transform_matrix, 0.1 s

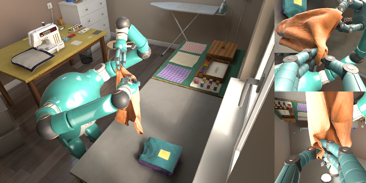R 462 29 503, -35 89 -30, -93 -36 1, 0, tips 0 -6 146, 12 4 148, -12 5 147. L 359 73 521, 23 -63 -74, 16 -72 67, 0, tips 0 5 142, 12 -7 145, -12 -7 145. Base. Camera 905 -628 1066, -42 66 -62, 86 50 -5
right matrix: 0.100 -0.932 -0.349 0.462 -0.284 -0.363 0.887 0.029 -0.954 0.011 -0.301 0.503; gripper: 0.000; thumb: 0.000 -0.006 0.146; index: 0.012 0.004 0.148; middle: -0.012 0.005 0.147
left matrix: 0.960 0.161 0.229 0.359 0.273 -0.723 -0.634 0.073 0.064 0.671 -0.738 0.521; gripper: 0.000; thumb: 0.000 0.005 0.142; index: 0.012 -0.007 0.145; middle: -0.012 -0.007 0.145
base: 0.000 0.000 0.000

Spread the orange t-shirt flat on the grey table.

right matrix: 0.091 -0.952 -0.291 0.452 -0.326 -0.305 0.895 0.027 -0.941 0.013 -0.338 0.522; thumb: 0.000 0.018 0.132; index: 0.012 -0.017 0.136; middle: -0.012 -0.014 0.137
left matrix: 0.960 0.161 0.229 0.355 0.273 -0.724 -0.634 0.080 0.063 0.671 -0.739 0.518; thumb: 0.000 -0.010 0.134; index: 0.012 0.006 0.139; middle: -0.012 0.005 0.139
